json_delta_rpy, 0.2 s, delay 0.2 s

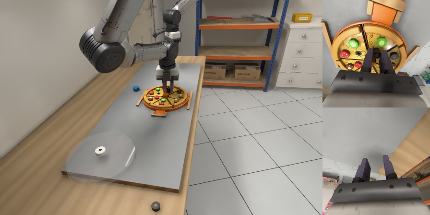R 208 -341 127, -1 0 -100, 64 -77 0, 35. L 154 -9 56, 0 0 -100, -99 -13 0, 21. Base. Camera -70 800 495, 26 -80 -54, -96 -27 -6

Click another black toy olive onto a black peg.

{"left": {"position": {"x": 0.5, "y": 0.3, "z": -5.0}, "grip": 0.12}}
